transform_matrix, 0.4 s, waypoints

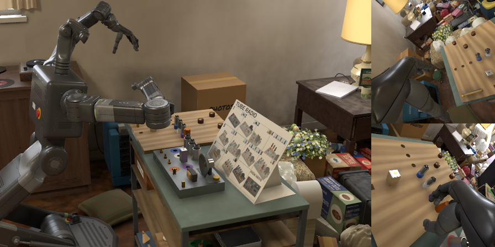R 485 -109 136, 1 1 -100, 92 39 1, 40, tips 15 19 124, 23 74 125, 7 74 125, -10 40 66, -21 39 59. L 434 192 404, 0 0 -100, -100 0 0, 96, tips 15 12 123, 21 -106 124, 4 -106 125, -13 -107 122, -28 -104 102. Base. Camera -415 -1997 1006, 44 81 -39, 88 -47 1
right matrix: -0.392 0.920 0.011 0.485 0.920 0.392 0.007 -0.109 0.003 0.013 -1.000 0.136; gripper: 0.040; thumb: 0.015 0.019 0.124; index: 0.023 0.074 0.125; middle: 0.007 0.074 0.125; ring: -0.010 0.040 0.066; little: -0.021 0.039 0.059
left matrix: -0.001 -1.000 -0.002 0.434 -1.000 0.001 0.000 0.192 0.000 0.002 -1.000 0.404; gripper: 0.096; thumb: 0.015 0.012 0.123; index: 0.021 -0.106 0.124; middle: 0.004 -0.106 0.125; ring: -0.013 -0.107 0.122; little: -0.028 -0.104 0.102
base: 0.000 0.000 0.000

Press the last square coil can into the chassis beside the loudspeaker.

right matrix: 0.050 0.999 0.006 0.496 0.999 -0.050 0.000 0.004 0.000 0.006 -1.000 0.125; ring: -0.010 0.041 0.066; little: -0.022 0.039 0.059
left matrix: -0.001 -1.000 -0.002 0.434 -1.000 0.001 0.000 0.193 0.000 0.002 -1.000 0.403
